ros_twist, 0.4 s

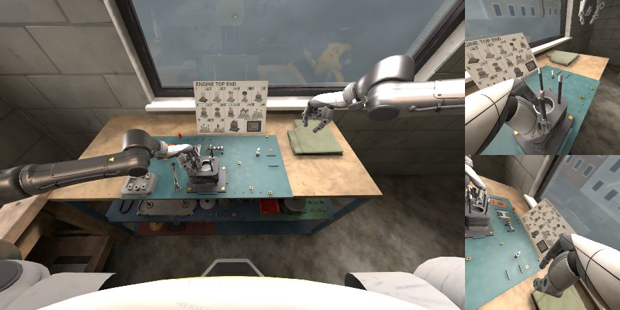R 575 -288 299, 0 0 -100, 82 58 0, 11, tips 15 31 134, 17 70 135, 7 47 80, -11 43 71. L 495 146 143, -27 -39 -88, -85 52 3, 7, tips 16 -34 134, 17 -68 135, 7 -48 73, -11 -45 65. Base. Head 0 50. Camera 132 0 667, 64 0 -77, 0 -100 0

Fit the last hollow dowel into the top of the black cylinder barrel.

right_twist: {linear: {x: 0.000, y: 0.000, z: 0.000}, angular: {x: 0.00, y: 0.00, z: 0.00}}
right_gripper: {position: 0.011}
right_thumb: {thumb_x: 0.000, thumb_y: 0.000, thumb_z: 0.000}
right_index: {index_x: 0.000, index_y: 0.000, index_z: 0.000}
right_middle: {middle_x: 0.000, middle_y: 0.000, middle_z: 0.000}
right_ring: {ring_x: 0.000, ring_y: 0.000, ring_z: 0.000}
left_twist: {linear: {x: 0.007, y: 0.012, z: 0.010}, angular: {x: 0.00, y: 0.00, z: 0.00}}
left_gripper: {position: 0.012}
left_thumb: {thumb_x: 0.000, thumb_y: 0.000, thumb_z: 0.000}
left_index: {index_x: -0.001, index_y: 0.001, index_z: 0.000}
left_middle: {middle_x: -0.001, middle_y: 0.002, middle_z: 0.009}
left_ring: {ring_x: 0.000, ring_y: 0.002, ring_z: 0.009}
cmd_vel: {linear: {x: 0.000, y: 0.000}, angular: {z: 0.000}}
head: {pan: 0.00, tilt: 0.00}
